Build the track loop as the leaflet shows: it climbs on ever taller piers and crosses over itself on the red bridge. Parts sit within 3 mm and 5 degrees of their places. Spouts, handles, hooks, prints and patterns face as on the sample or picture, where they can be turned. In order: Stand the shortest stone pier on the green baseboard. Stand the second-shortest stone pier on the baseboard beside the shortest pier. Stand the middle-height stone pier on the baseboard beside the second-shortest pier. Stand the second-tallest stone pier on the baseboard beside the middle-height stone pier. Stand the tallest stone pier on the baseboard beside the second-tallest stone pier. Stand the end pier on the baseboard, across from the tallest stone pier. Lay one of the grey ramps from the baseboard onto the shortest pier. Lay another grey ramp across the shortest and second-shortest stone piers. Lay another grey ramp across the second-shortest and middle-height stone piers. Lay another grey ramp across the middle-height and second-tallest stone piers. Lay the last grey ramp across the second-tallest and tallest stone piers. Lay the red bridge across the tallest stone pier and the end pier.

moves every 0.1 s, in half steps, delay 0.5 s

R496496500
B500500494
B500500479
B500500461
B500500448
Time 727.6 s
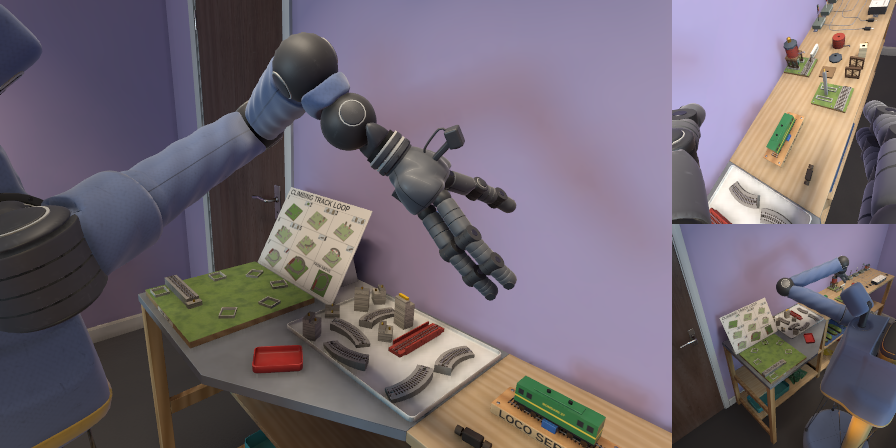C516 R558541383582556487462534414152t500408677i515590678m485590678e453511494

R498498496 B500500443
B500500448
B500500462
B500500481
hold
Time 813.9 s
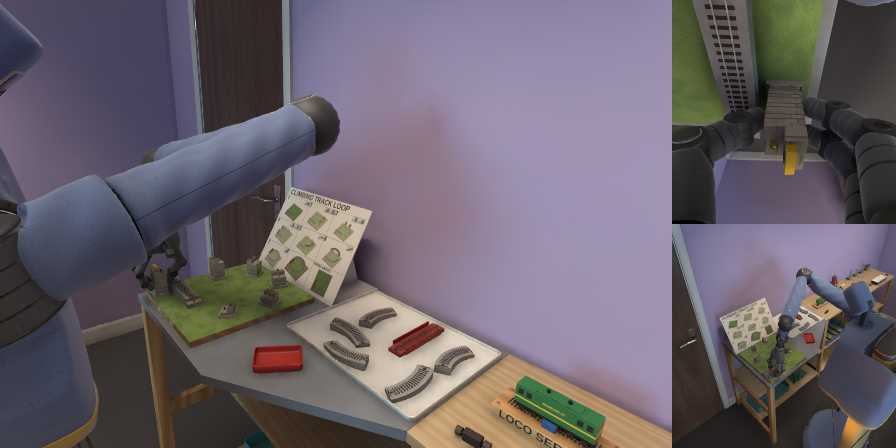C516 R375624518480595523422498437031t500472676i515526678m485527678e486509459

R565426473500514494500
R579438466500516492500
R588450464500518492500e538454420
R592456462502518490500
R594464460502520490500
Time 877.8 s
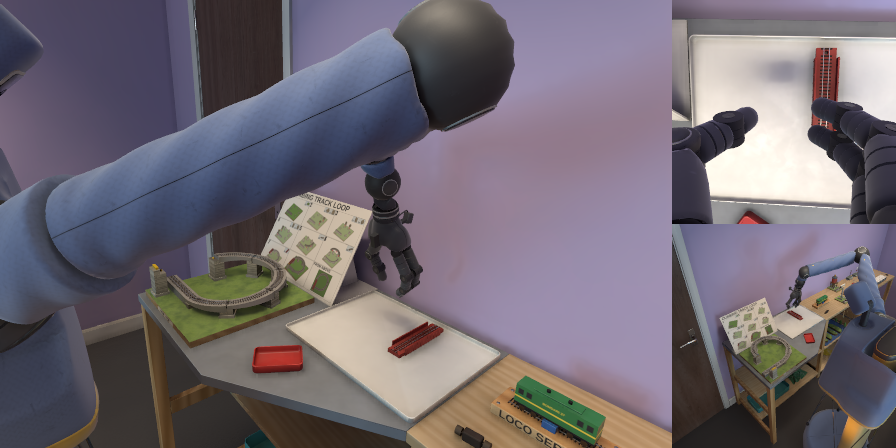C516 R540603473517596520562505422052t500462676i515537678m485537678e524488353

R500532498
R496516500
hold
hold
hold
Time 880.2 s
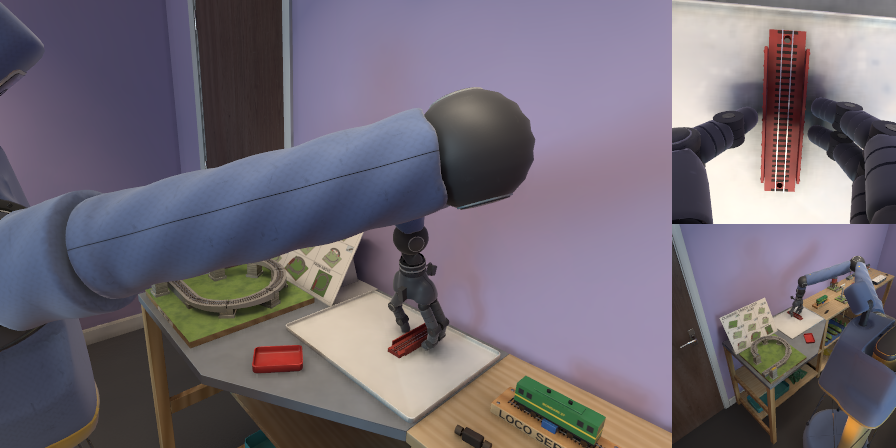C516 R554632466517598514565499424052t500462676i515537678m485537678e532508354

R496496498
Rt500504500i500495500m500495500
Rt500504500i500495500m500495500
Rt500504500i500495500m500495500
R496494500t500504500i500495500m500495500
R496484500t500502500i500498500m500498500
R496472502t500508498i500494498m500495498e496488498
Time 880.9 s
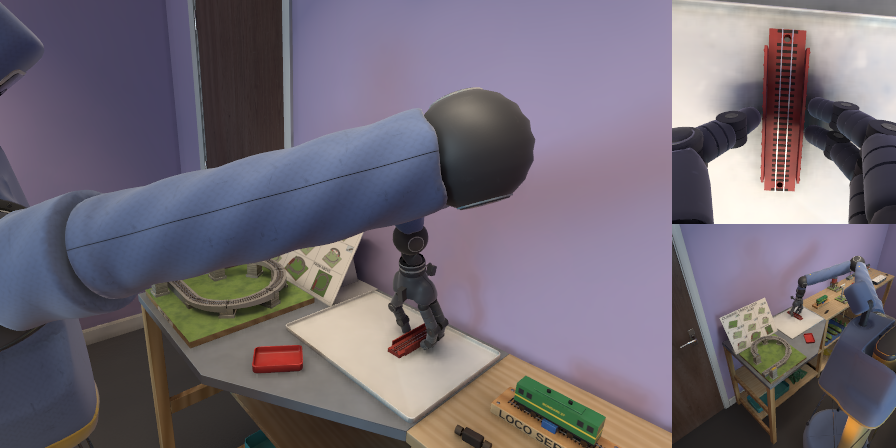C516 R553632465517598514565499424044t500465676i515532678m485532678e532508354

R494450502502500500500t500514496i500490497m500490497e492478494
R486432505t500516495i500489497m500489497e489472488
R470416511504500500500t500517495i500488497m500488497e487466487
R453410518506500500500t500516495
R435414525508500498500
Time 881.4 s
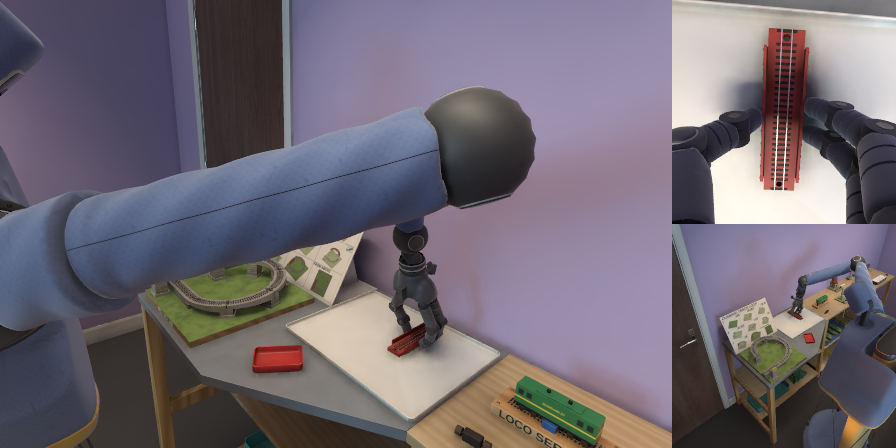C516 R553630465517598514565499424039t500467677i515529679m485529678e532508353

R425424531508500498500i500487496
R416434536510500500500
R410444538510500500500e488474509
R406452538510498500500e489472515
R404456541510498500500e491476518
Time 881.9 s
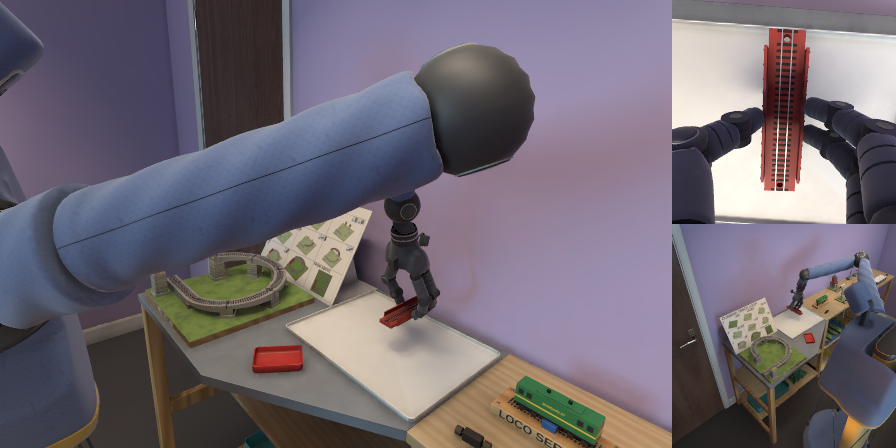C516 R546611468517597518565502424036t500469676i515528678m485529678e529499350

R402462541510500500500e493482522
R400466541510500500500e491482530
R400472541510498500500e490480537
R398474543510498500500e488478547
R398478541508500500500e487476555
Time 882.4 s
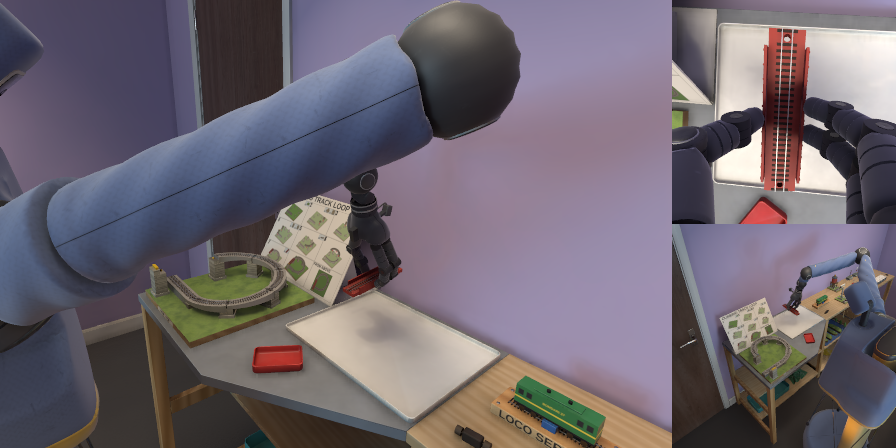C516 R524596478519595526566508425036t500469676i515528678m485528678e525490352

R398480543506500500500e481474565
R396484543e477474573
R396486545e476474577
R398488543e468472584
R398490543e462472588
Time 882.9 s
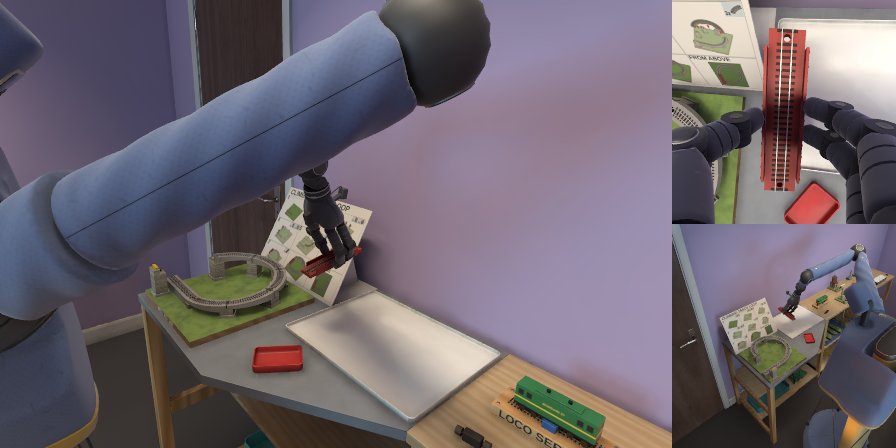C516 R500589487520592534566513426036t500469676i515528678m485528678e521483362

R396492545498500502500e458476592
R396494545494500502500e453478598
R396498545492500502500e447480599
R396500545492500502500e441482599
R398502545492500502500
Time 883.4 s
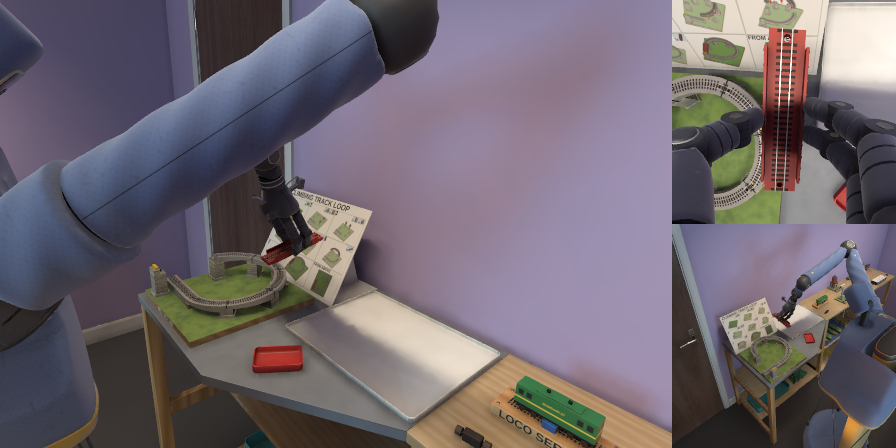C516 R474586498520591536566515426036t500469676i515528678m485528678e513474383

R396504545492502502500
R398508545490502502500
R398510545490500502500
R396514545490500502500e424504594
R396520545490500502500
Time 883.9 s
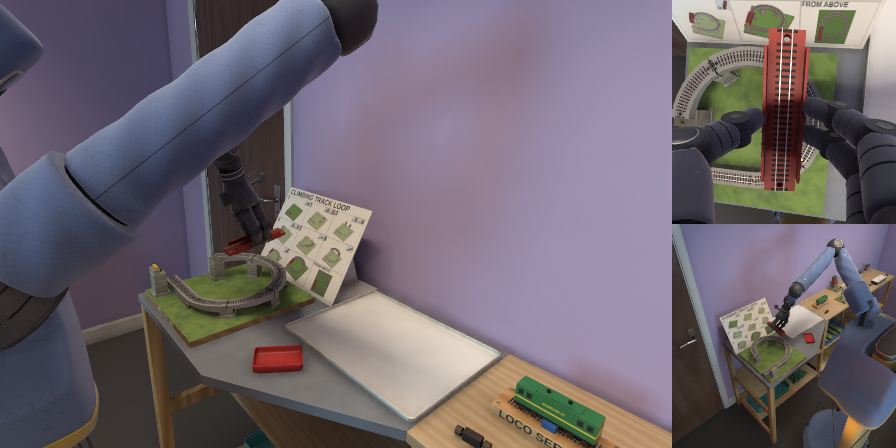C516 R444585511519593531565512425036t500469676i515528678m485528678e498466409

R400526543490500500500
R404532543490500502500
R412538540492500502500
R423544534494500502500
R445548521
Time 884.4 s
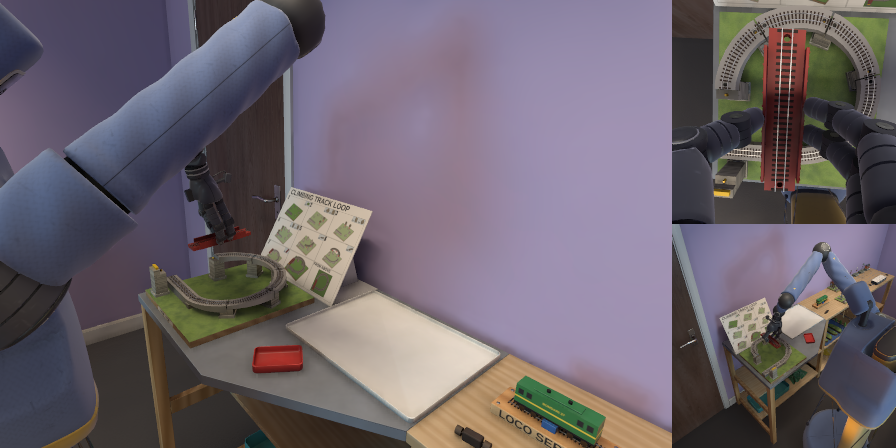C516 R417589522518596522564506423036t500469676i515528678m485528678e478465435

R467546512500500500500
R484536505500500500500e487522523
R494526500
R498512498
hold
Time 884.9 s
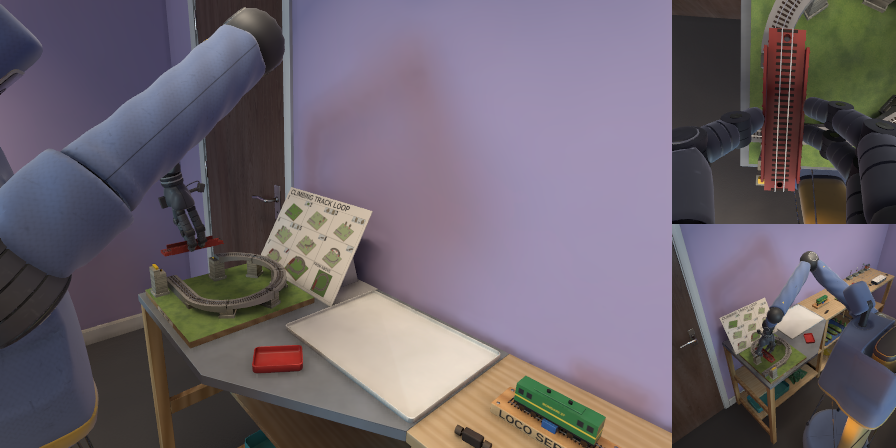C516 R394599532517598514564500423036t500469676i515528678m485528678e459472457

hold
hold
hold
hold
R502498498
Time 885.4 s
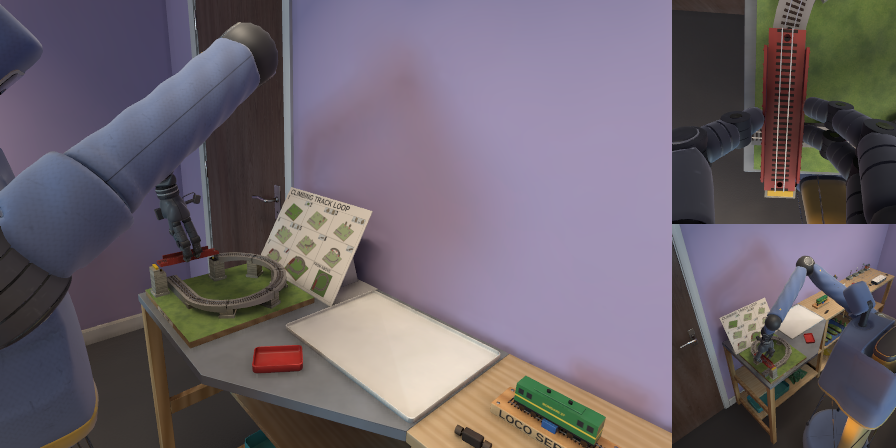C516 R391607533517598513564500423036t500469676i515528678m485528678e455477463

hold
hold
R498498498
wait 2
R496500496500502500500
R494502494500502498500
R494504496
R496506498
R498508498
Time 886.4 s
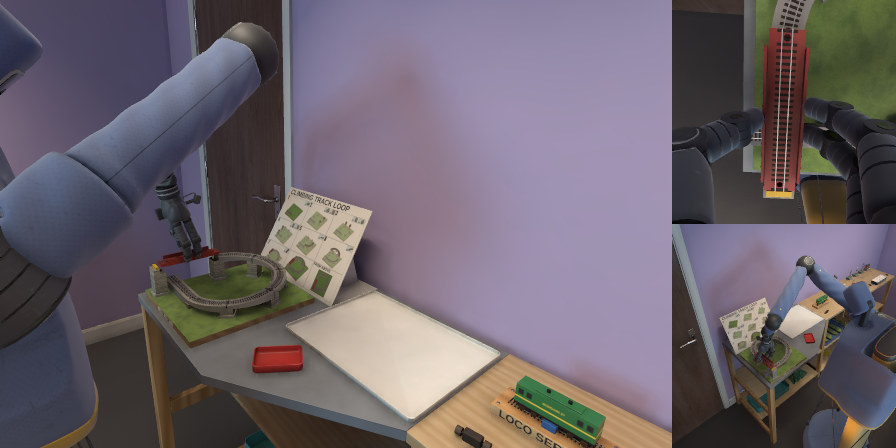C516 R392607533517598514564500423036t500469676i515528678m485528678e455477462

R498510496
R498508496
R496508498
R498506498
R498506498
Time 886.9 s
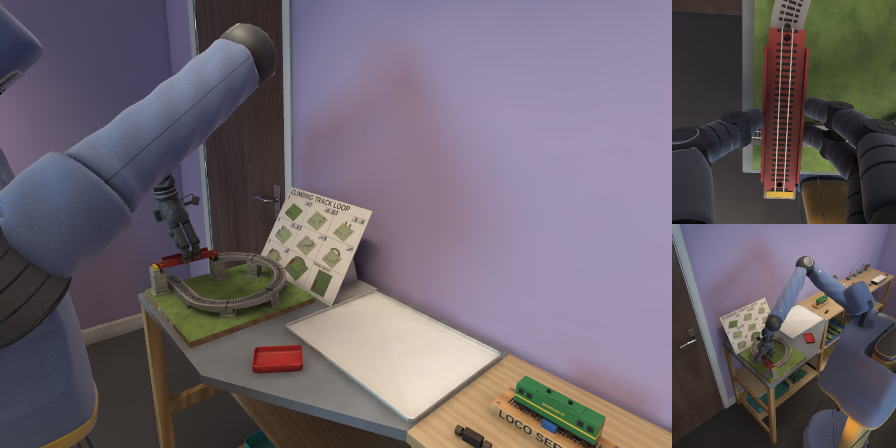C516 R391608532518597513563499422036t500469676i515528678m485528678e454477463

hold
hold
hold
R500500500t500508498i500494499m500494499
Rt500499500i500499500m500499500
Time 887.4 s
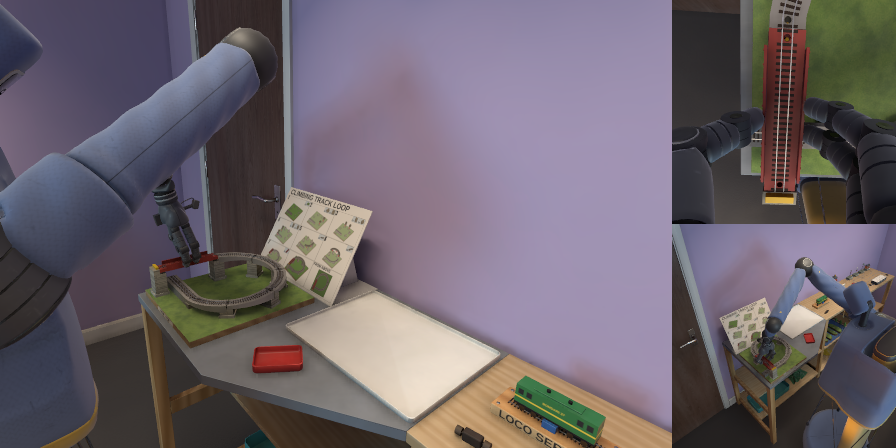C516 R391611532518598513563499422036t500469676i515528678m485528678e454479464

Rt500498500i500501500m500501500
R498496498t500498500i500503500m500503500
R498488498t500497500i500504500m500504500
R498476498t500493500i500508500m500508500
R500456498t500495500
R504438496504500502500
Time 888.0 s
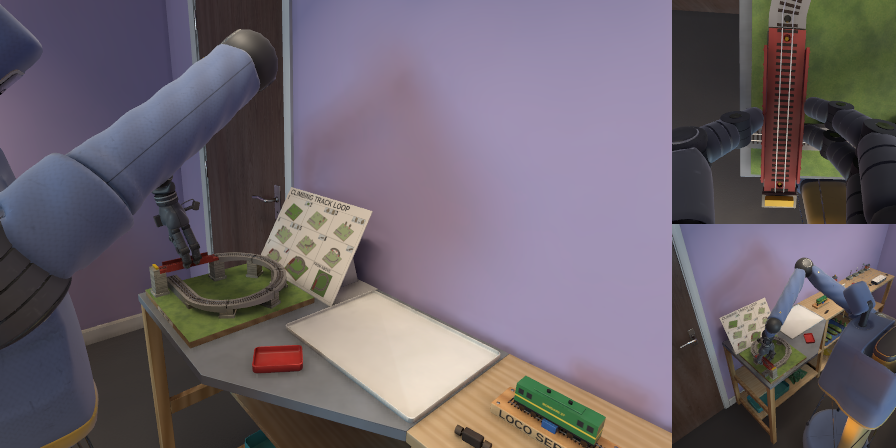C516 R391612532518598513563499422038t500468676i515529678m485529678e454479465

R523430487516498507500
R547430476527498513500
R563438469531496515500e619482394
R561450469529496513500e611494397
R549458476523498511500e592500410
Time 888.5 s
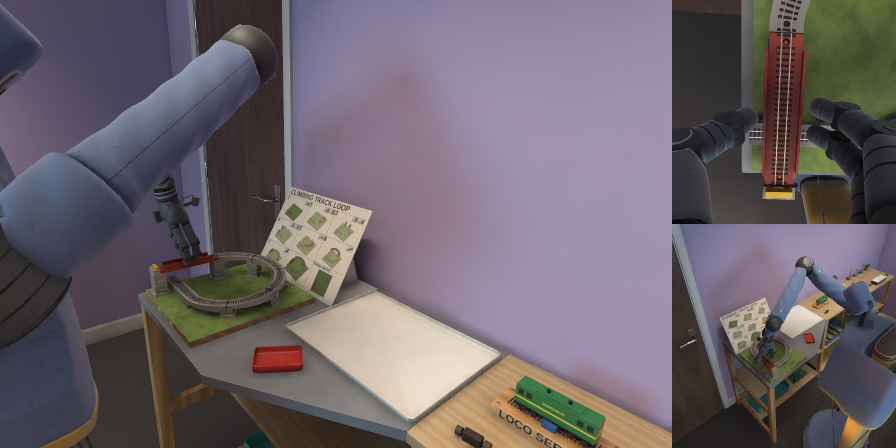C516 R391607532518597513563499422052t500461676i515536679m485536678e454477463

R533462482516498509500
R518468491510498506500
R506478498506500502500
R500488500
hold
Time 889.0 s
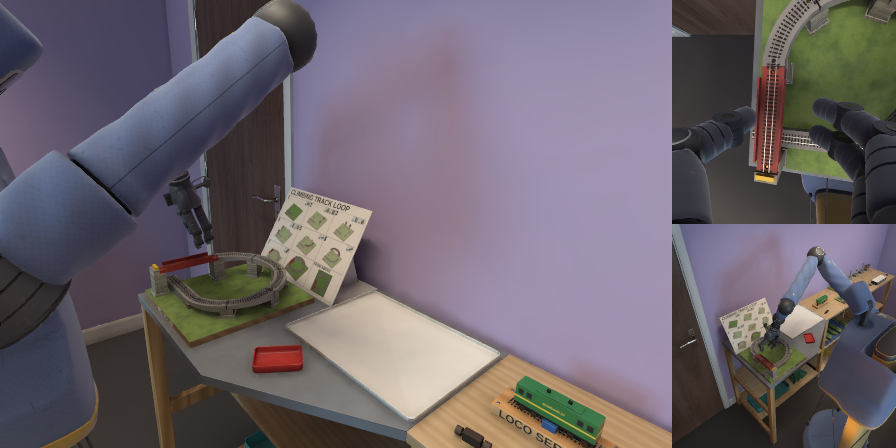C516 R403591527508594534564521426054t500461676i515538678m485538678e477470441

hold
hold
hold
hold
R494500502
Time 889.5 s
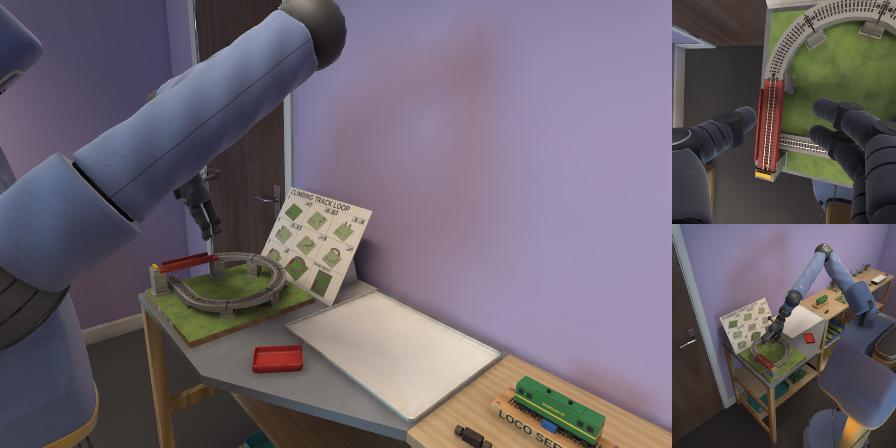C516 R408584525503590543563531429054t500461676i515538678m485538678e487470430

hold
hold
hold
hold
hold
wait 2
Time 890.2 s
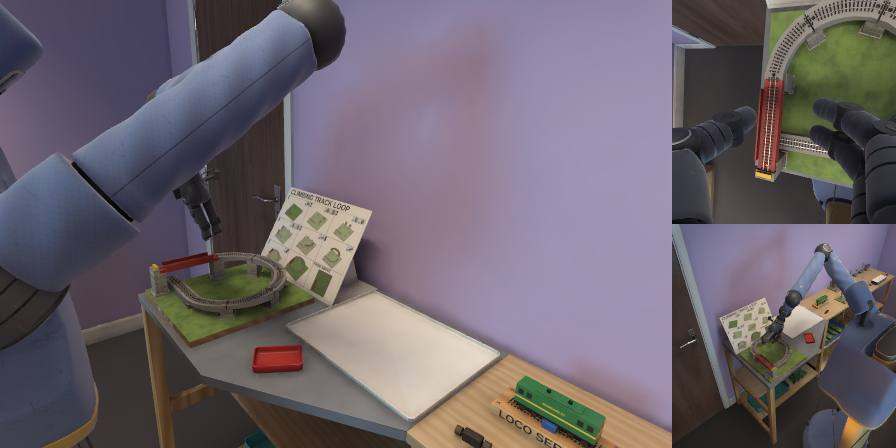C516 R408584525503590543563531429054t500461676i515538678m485538678e487470431

hold
hold
hold
hold
hold
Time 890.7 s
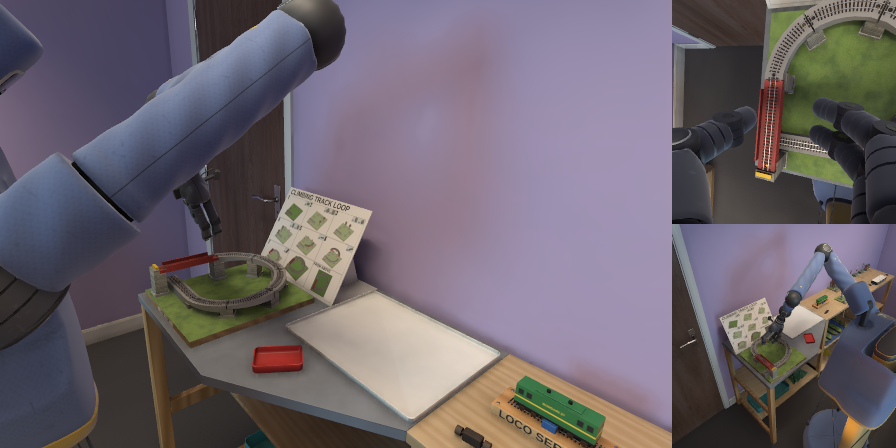C516 R408584525503590543563531429054t500461676i515538678m485538678e487470430

hold
hold
hold
hold
hold
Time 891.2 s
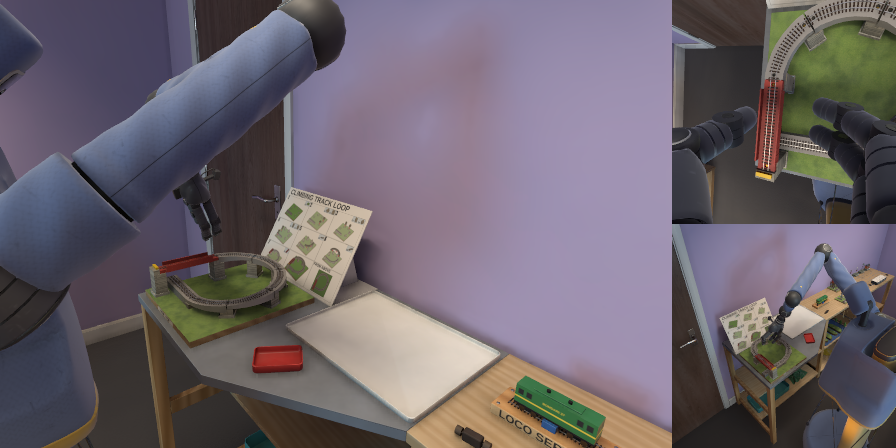C516 R408584525503590543563531429054t500461676i515538678m485538678e487470430

done
